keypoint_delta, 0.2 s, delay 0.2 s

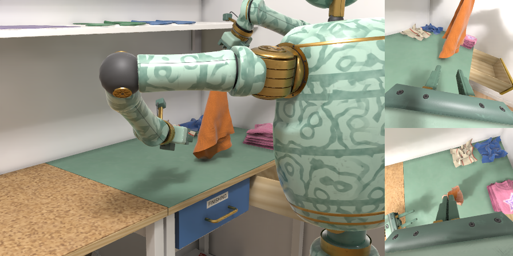R 98 170 1551, -43 83 36, 64 0 77, 2. L -29 370 1357, 39 34 86, 91 -2 -41, 38. Base. Camera 1312, 0 24 97, 100 0 0

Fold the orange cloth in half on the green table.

R498456496496499499502499506 L485504503525484486523482502 B500500500
